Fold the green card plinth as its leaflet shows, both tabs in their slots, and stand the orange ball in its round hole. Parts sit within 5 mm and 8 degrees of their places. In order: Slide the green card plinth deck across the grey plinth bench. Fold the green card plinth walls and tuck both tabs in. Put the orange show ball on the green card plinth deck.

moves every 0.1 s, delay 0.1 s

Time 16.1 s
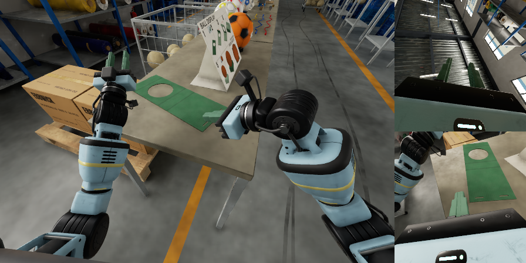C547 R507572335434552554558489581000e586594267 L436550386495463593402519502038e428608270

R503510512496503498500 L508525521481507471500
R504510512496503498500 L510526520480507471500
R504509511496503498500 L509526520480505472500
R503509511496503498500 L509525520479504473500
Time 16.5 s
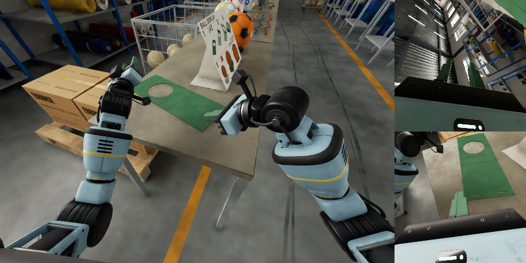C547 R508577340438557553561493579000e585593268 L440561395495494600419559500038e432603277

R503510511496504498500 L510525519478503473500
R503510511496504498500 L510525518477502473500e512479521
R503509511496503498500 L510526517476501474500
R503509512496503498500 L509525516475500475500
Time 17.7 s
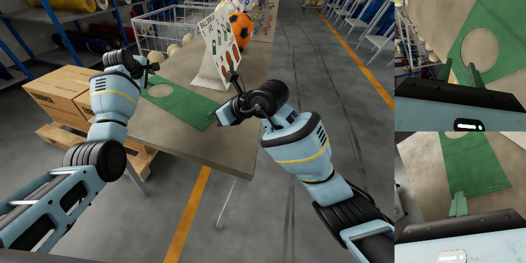C547 R511586351447568550569501572000e581590272 L449585411518566573485575436038e442574298

hold
L501502499
L501505499500499500500
L502506499
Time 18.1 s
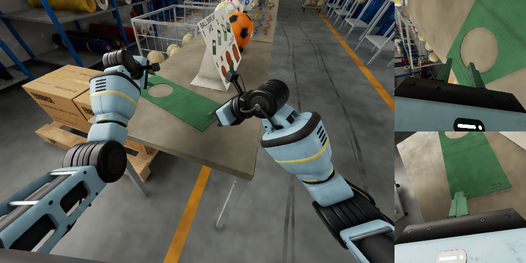C547 R511586351447568550569500572000e581590272 L449586411518566573485575436038e442575298

L502505499
L501505499
L501505499
L501505498
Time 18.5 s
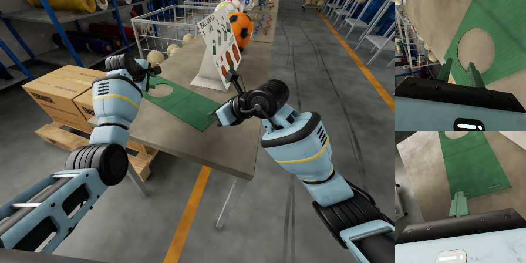C547 R511586351447568550569500572000e581590272 L450589410517566574485575436038e443577297

L501505498
L501506499
L502505499
L502506499
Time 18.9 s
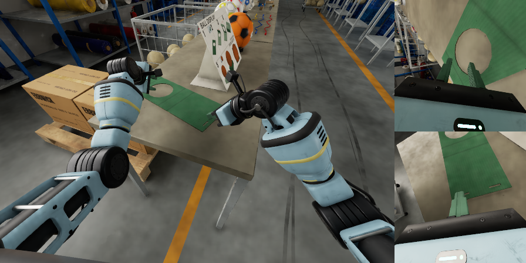C547 R511586351447568550569500572000e581590272 L451591410517566574485575436038e443578296

L501505499
L501506498
L502506498
L502506499
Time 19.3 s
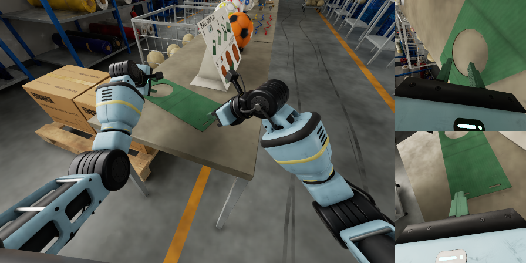C547 R511586351447568550569500572000e581590272 L451594409517566573485575436038e443580295

L501505499
L501505499
L502505499
L502506499
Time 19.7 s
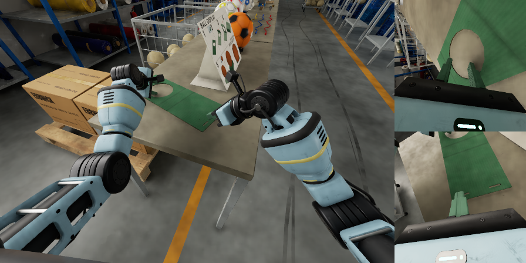C547 R511586351447568550569500572000e581590272 L452595409517565574485576436037e444581295

L500500500
hold
hold
hold
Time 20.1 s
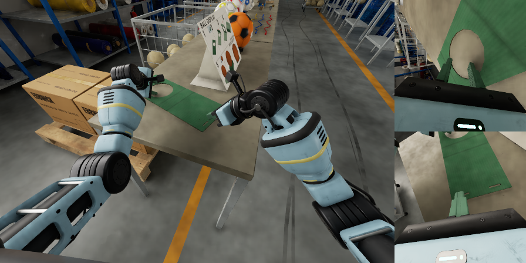C547 R511586351447568550569500572000e581590272 L452595408517566574485576436038e444581295

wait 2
L497503496
L493506490
L489506482
L485507474
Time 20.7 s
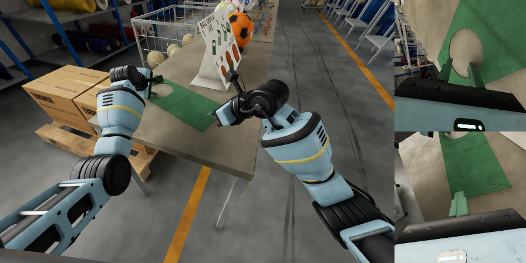C547 R511586351447568550569500572000e581590272 L451595407517565574485576437037e443583293

L482507466
L481507459
L482507456
L484507455
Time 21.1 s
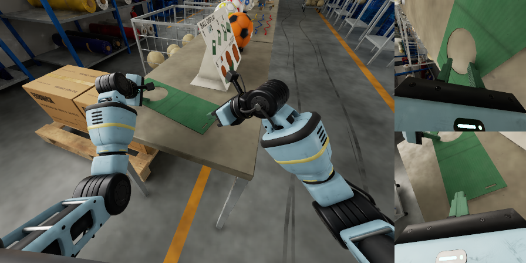C547 R511586351447568550569501572000e581590272 L444595394517564575485577438037e442595285

L487508455
L489508454
L492508453
L494508453
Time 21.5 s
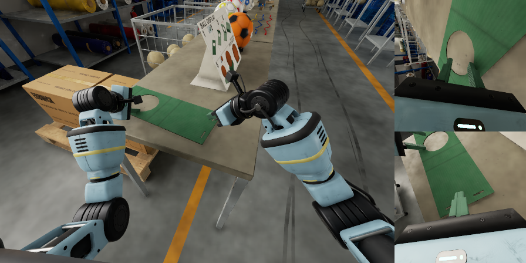C547 R511586351447568550569501572000e581590272 L438595373517563575485577438036e441608270

L497508455
L499508457
L500508464
L500508473
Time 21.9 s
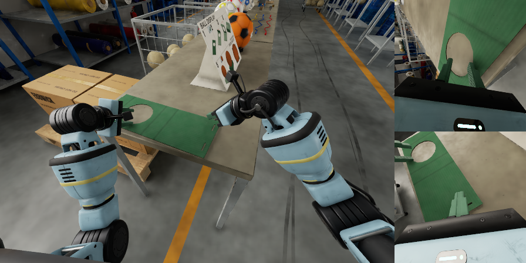C547 R511586351447568550569501572000e581590272 L437595357517564575485577438036e441613262

L501508484
hold
hold
hold
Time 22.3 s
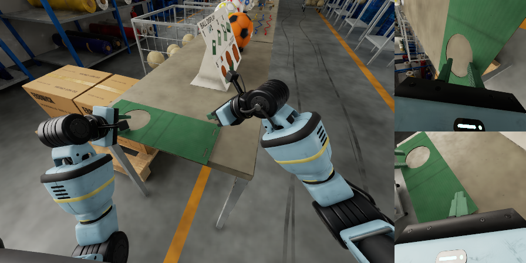C547 R511586351447568550569500572000e581590272 L437595350517564575486577438036e442615257

R500506490500504500500
R501511479500507500500
R501514474500509500500
R501514475500509500500
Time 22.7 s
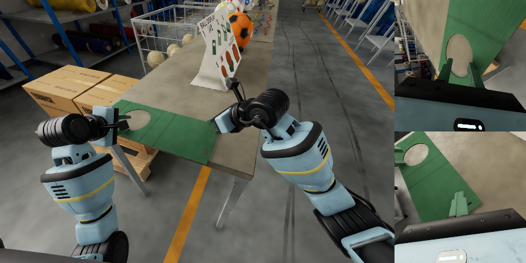C547 R511589345450568554574500567000e582593269 L437595350517564575486577438036e442615258

R500514475500508500500
R500514476500508500500
R501512485
R501511495
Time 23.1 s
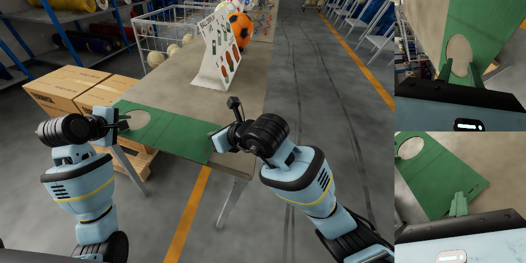C547 R511595334457568560581500558000e583600262 L437595350517564575486577438036e442615258

R500509501
R499508501
L500507495497499500500
L499507492497498500500
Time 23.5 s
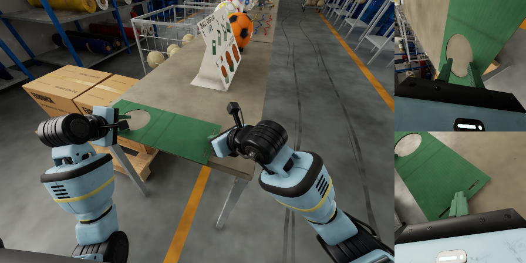C547 R511597334457567560582500558000e584602259 L437595350517564575486577438036e442615258

L498506489497497500500
L498506488497497501500
L498505489498497501500
L499505492498498500500e498503493
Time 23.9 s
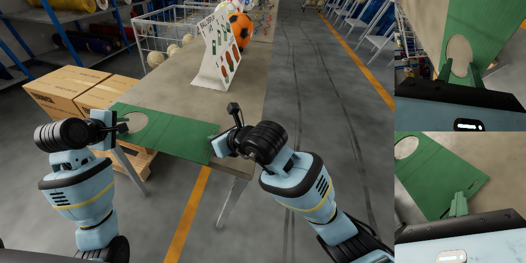C547 R511597334457567560582500558000e584602259 L436595346513564576488577437036e443616255

L500505495
L500503498
L501496500
L501488501
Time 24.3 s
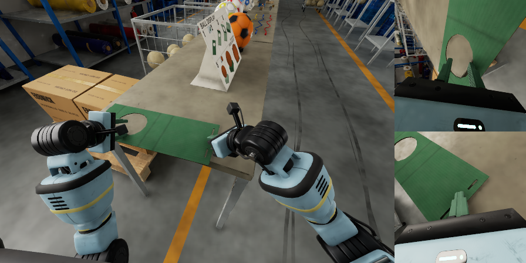C547 R511597334457567560582500558000e584602259 L436595344512565575490576436037e443617254

L499480503502499500500
L497477505506497500500
L495479504507497500500
L494483502507498500500
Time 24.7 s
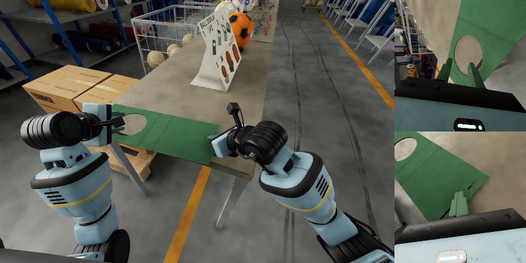C547 R511597334457567560582500558000e584602259 L435585345510560579491580440038e443614259

L495490501
hold
L500500500
hold
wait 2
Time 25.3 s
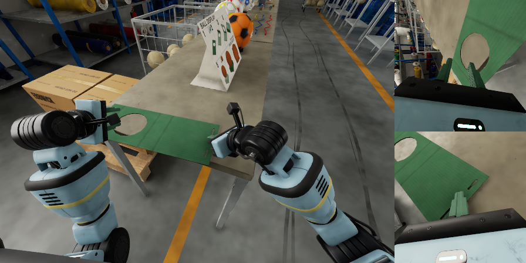C547 R511597334457567560582500558000e584602259 L434583345509557581492582443038e443614259

R501504501
R502504502 B498501500
R503504504 B496503500
R504504505 B494505500
R506504507 B492506500
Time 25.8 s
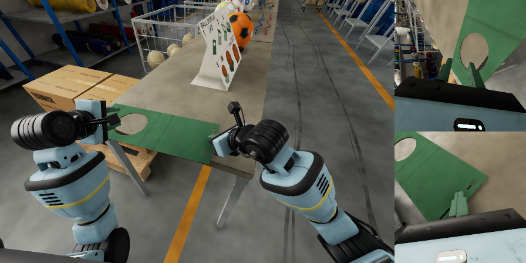C547 R513597336457567560582500558000e584602259 L434583345509557581492582443038e443614259

R507504509499500499500 B491507500
R509505510 B489507500
R510505511 B488508500
R511505512 B488509500
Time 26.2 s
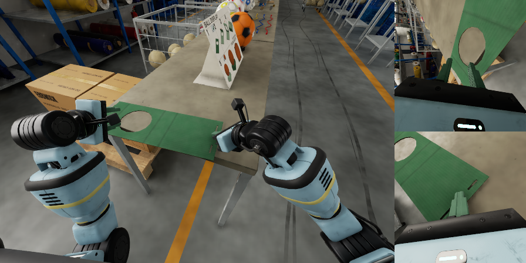C547 R516597339457567560582500558000e586600260 L434583345509557581492582443038e443614259

R511505513 B488509499
R510505512 B488509499
R510505511 B488508500
R510505511 B488508500
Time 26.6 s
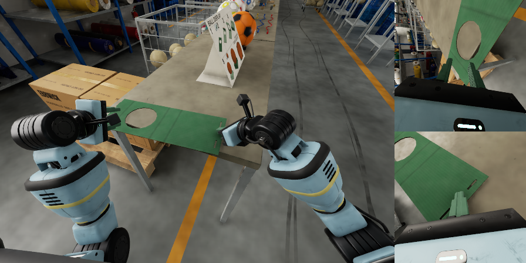C547 R520597344457567560582500558000e588599262 L434583345509557581492582443038e443614260

R509505510 B490507500
R507505508 B491506500
R506505508 B493505500
R505505505 B495504500
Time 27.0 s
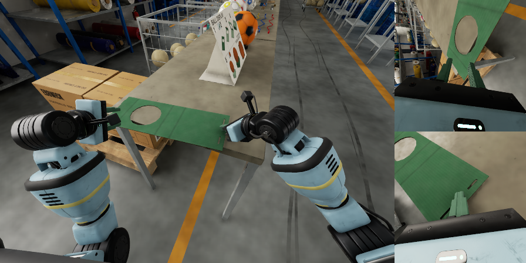C547 R524597348457567560582500558000e589597262 L434583345509557581492582443038e443614259

R503505503 B497503500
hold
R500505501
R500505501
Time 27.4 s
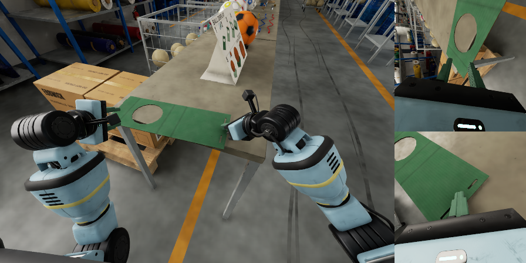C547 R525597349458567561582500558000e590597262 L434583345509557581492582443038e443614259

hold
hold
R500500500500500500500 L495504501506498500530
L490509502512496500500
L486513502517494499500
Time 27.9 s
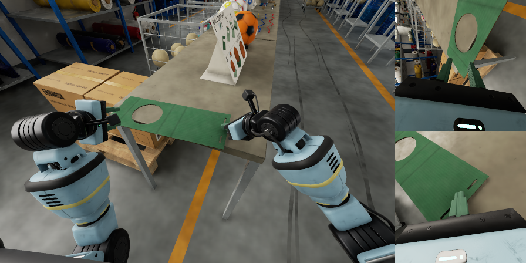C547 R525597348457567561582500558000e589597262 L432584346508553585493585448049e443617253

L482514501521492499500
L481516501522491499500
L481516501523491500500
L481514502523491500500
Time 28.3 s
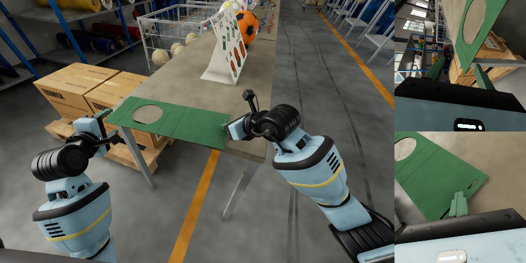C547 R525597349457567561582500558000e589597262 L426589346499529596498596471068e446621237

L482512503521491499500
L487509510514494499500
L492506517506498500500
L494502521
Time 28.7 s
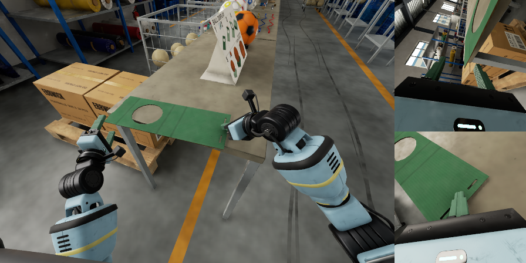C547 R525597349457567561582500558000e589597262 L419595350488501599500600499068e446622228

L496500521
L498499519
L499500515500500500460
L499500508500500500460
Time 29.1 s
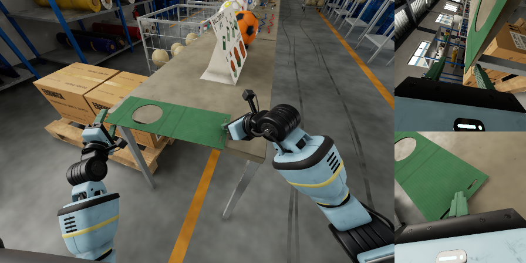C547 R525597349458567561582500558000e589597262 L417595357488500599500600500068e444622234

L499500502500500500460
L500500500500500500460
L500500500500500500469
hold
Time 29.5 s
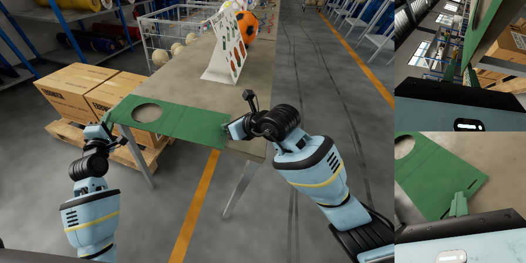C547 R525597349457567561582500558000e589597262 L417595359488500599500600500016e444622236

hold
hold
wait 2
R500504500
R500506500
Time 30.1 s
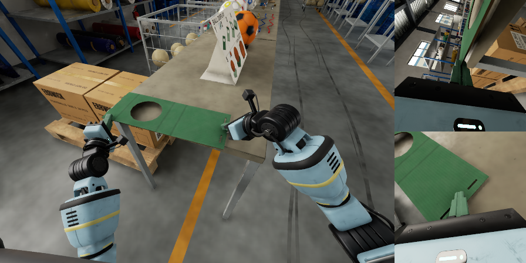C547 R525597349457567561582500558000e589597262 L417595359488500599500600500002e444622236

hold
hold
R500507501 L502491500502500505500
R500508501 L504480499504499511500
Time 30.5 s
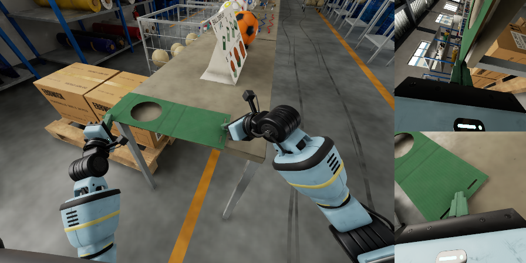C547 R525597349457567561582499558000e590597262 L417595359488500599500600500002e444622236

L507468498506499519500
L510460497508499524500
R499508500 L515457496509500527500
L518457496509500528500
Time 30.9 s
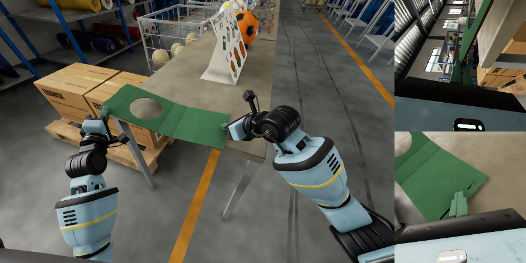C547 R525597349457566562582499558000e590597262 L419583359489490599474596507002e440622237

L521459495509500527500
L524462494509500527500
L527464493509500528500e477498506
L529468492509500528500e476497507
